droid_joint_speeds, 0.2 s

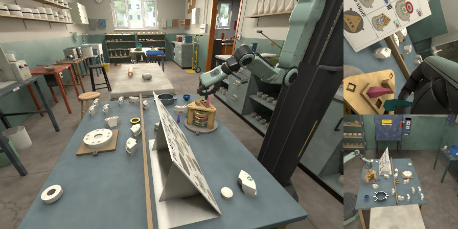R joints -10 -6 123 -31 -82 -5, 511 -45 187, -1 -50 -87, 100 -2 0, 1, tips 22 39 129, 25 64 131, 8 54 76, -13 51 67. Torso joints 768. Base. Camera 860 692 501, -19 -86 -48, -98 22 -1

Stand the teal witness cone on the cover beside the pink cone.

[0.03, -0.04, -0.01, 0.05, 0.10, 0.02, 1.00, 0.000, 0.000, 0.000, 0.000, 0.000, 0.000, 0.000, 0.000, 0.000, 0.000, 0.000, 0.000, 0.000, 0.000, 0.000, 0.00]
